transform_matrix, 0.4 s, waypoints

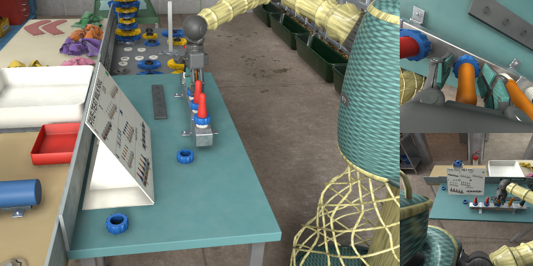R 640 -358 108, 0 0 -100, 27 -96 0, 64. Base. Camera 639 1053 717, -1 -87 -50, -100 1 2
matrix: 0.962 0.272 -0.004 0.640 0.272 -0.962 0.002 -0.358 -0.003 -0.004 -1.000 0.108; gripper: 0.064
base: 0.000 0.000 0.000

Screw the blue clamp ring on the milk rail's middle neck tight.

matrix: 0.464 0.886 -0.005 0.640 0.886 -0.464 0.001 -0.358 -0.001 -0.005 -1.000 0.108
